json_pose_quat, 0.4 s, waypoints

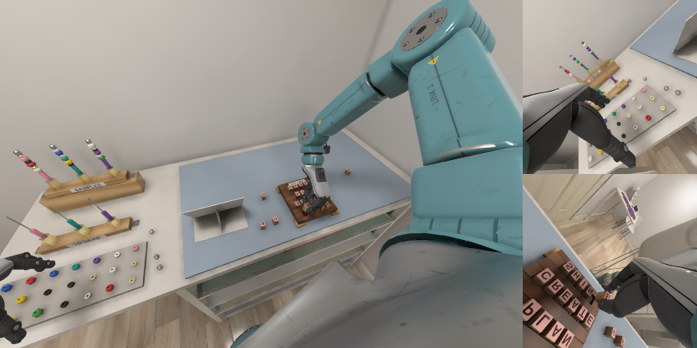R 313 -359 77, 7 26 -96, -97 25 0, 5, tips 15 32 124, 16 60 125, 7 45 63. L 427 256 161, 0 0 -100, -98 20 0, 96, tips 15 12 123, 21 -106 124, 4 -106 125. Base. Head -35 45. Camera 126 -47 552, 58 -41 -71, -57 -82 0
{"right": {"position": [0.313, -0.359, 0.077], "rotation": [0.110, -0.605, 0.784, 0.084], "gripper": 0.005, "thumb": [0.015, 0.032, 0.124], "index": [0.016, 0.060, 0.125], "middle": [0.007, 0.045, 0.063]}, "left": {"position": [0.427, 0.256, 0.161], "rotation": [0.000, -0.632, 0.775, 0.002], "gripper": 0.096, "thumb": [0.015, 0.012, 0.123], "index": [0.021, -0.106, 0.124], "middle": [0.004, -0.106, 0.125]}, "base": [0.000, 0.000, 0.000], "head": [-0.611, 0.785]}

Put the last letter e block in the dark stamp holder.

{"right": {"position": [0.313, -0.359, 0.074], "rotation": [0.111, -0.603, 0.785, 0.083], "gripper": 0.000, "thumb": [0.017, 0.046, 0.120], "index": [0.018, 0.046, 0.120], "middle": [0.007, 0.044, 0.063]}, "left": {"position": [0.428, 0.256, 0.160]}, "head": [-0.609, 0.785]}
